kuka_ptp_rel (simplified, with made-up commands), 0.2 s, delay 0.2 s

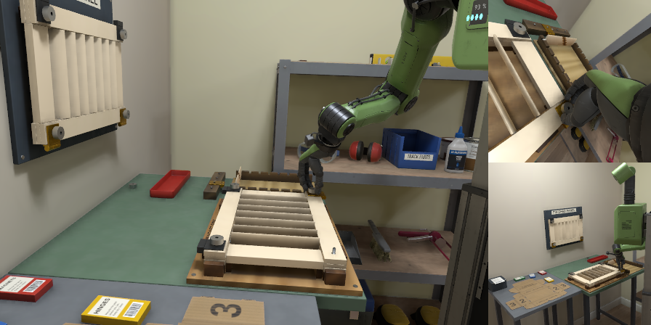R joints -37 38 126 -101 107, 189 -386 63, -13 5 -99, 2 -100 -5, 30, tips 15 24 124, 24 69 125, 7 69 125, -10 41 66. Torso joints 842. Base. Camera 745 459 364, -37 -90 -23, -93 37 4

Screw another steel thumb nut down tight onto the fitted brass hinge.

PTP_REL {A1 -0.04, A2 -0.06, A3 0.05, A4 0.08, A5 -0.16}
GRIP(28.5)
SET_thumb({thumb_x -0.3, thumb_y 2.4, thumb_z 0.0})
SET_index({index_x 0.0, index_y -2.0, index_z 0.0})
SET_middle({middle_x -0.6, middle_y -2.8, middle_z -0.1})
